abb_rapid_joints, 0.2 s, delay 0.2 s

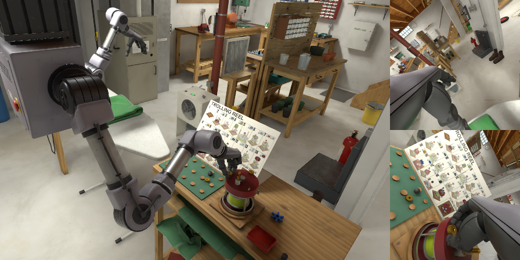R joints -2 34 120 19 -73 -6, 477 -421 161, 13 -32 -94, 96 28 4, 23, tips 15 28 124, 22 65 125, 5 65 125, -11 41 61, -27 38 56. L joints 53 27 97 28 -112 3, 593 425 416, 0 0 -100, -100 0 0, 96, tips 15 12 123, 26 -105 124, 5 -106 125, -16 -106 122, -40 -102 103. Torso joints 804. Base. Camera -188 -868 805, 61 61 -51, 73 -68 7
T_ROB_R: MoveAbsJ [-2.5,33.8,120.4,19.1,-72.6,-5.5], vmax, fine, tool0;
T_ROB_R: g_MoveTo 22.6;
T_ROB_R: Set_thumb [15.1,27.7,123.9];
T_ROB_R: Set_index [22.1,65.2,125.3];
T_ROB_R: Set_middle [5.0,65.4,125.0];
T_ROB_R: Set_ring [-11.5,40.8,60.6];
T_ROB_R: Set_little [-27.2,38.2,55.6];
T_ROB_L: MoveAbsJ [53.0,27.1,96.7,28.3,-112.0,3.3], vmax, fine, tool0;
T_ROB_L: g_MoveTo 96.0;
T_ROB_L: Set_thumb [15.0,12.0,123.1];
T_ROB_L: Set_index [25.9,-105.4,124.4];
T_ROB_L: Set_middle [5.0,-106.2,125.3];
T_ROB_L: Set_ring [-16.1,-106.4,121.7];
T_ROB_L: Set_little [-39.7,-102.0,103.2];
Set_torso [803.6];
Set_base [0.0,0.0,0.0];

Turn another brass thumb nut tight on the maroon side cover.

T_ROB_R: MoveAbsJ [-5.7,58.6,114.0,71.6,-55.2,-46.9], vmax, fine, tool0;
T_ROB_R: g_MoveTo 19.2;
T_ROB_R: Set_thumb [15.1,29.8,123.9];
T_ROB_R: Set_index [22.1,64.6,125.2];
T_ROB_R: Set_middle [5.0,64.4,125.0];
T_ROB_R: Set_ring [-11.5,39.6,66.0];
T_ROB_R: Set_little [-27.2,37.2,59.8];
T_ROB_L: MoveAbsJ [53.0,27.2,96.7,28.2,-111.9,3.3], vmax, fine, tool0;
T_ROB_L: Set_thumb [15.0,11.9,123.1];
Set_base [0.2,-0.1,0.0];
